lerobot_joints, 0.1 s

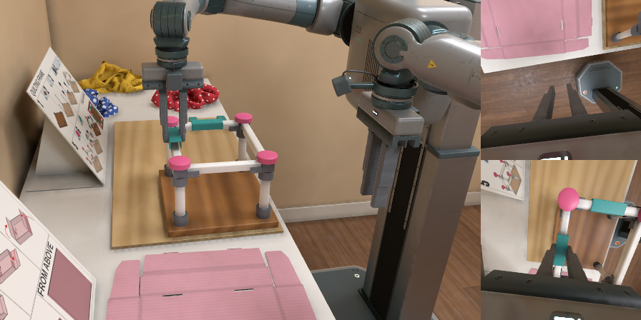R joints 100 4 -95 79 -80 87 -15, 620 82 188, 0 0 -100, -100 1 0, 26. L joints 84 95 -64 141 105 -102 47, 313 449 221, 0 0 -100, -2 -100 0, 31. Torso joints 695. Base. Camera 714 1100 640, -21 -87 -45, -97 22 4
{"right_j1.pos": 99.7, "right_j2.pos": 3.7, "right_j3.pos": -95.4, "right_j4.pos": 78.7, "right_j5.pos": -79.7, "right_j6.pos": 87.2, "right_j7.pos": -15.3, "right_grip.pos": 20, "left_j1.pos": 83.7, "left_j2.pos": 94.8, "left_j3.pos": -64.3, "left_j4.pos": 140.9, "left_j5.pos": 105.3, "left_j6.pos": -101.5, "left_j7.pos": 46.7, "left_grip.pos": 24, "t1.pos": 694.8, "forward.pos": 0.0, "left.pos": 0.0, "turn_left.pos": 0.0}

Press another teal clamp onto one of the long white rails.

{"right_j1.pos": 99.1, "right_j2.pos": 3.7, "right_j3.pos": -95.7, "right_j4.pos": 78.8, "right_j5.pos": -80.2, "right_j6.pos": 86.8, "right_j7.pos": -15.1, "right_grip.pos": 0, "left_j1.pos": 83.7, "left_j2.pos": 94.8, "left_j3.pos": -64.3, "left_j4.pos": 140.9, "left_j5.pos": 105.3, "left_j6.pos": -101.5, "left_j7.pos": 46.7, "left_grip.pos": 24, "t1.pos": 694.8, "forward.pos": 0.1, "left.pos": 0.0, "turn_left.pos": 0.0}
